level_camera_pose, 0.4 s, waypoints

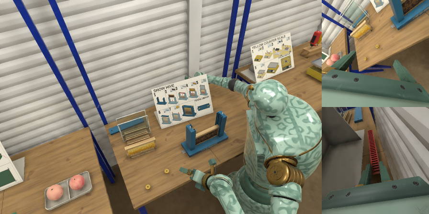R 64 1100 1247, -74 59 -31, -39 -1 92, 23. L 61 928 466, -49 64 59, 73 67 -11, 110. Base. Camera 1139, -7 70 71, 100 9 0
R516775562426559469461499592023 L515732367451564559573567489110 B500500500

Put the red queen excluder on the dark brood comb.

R551770572422559480475500597000 L515732366
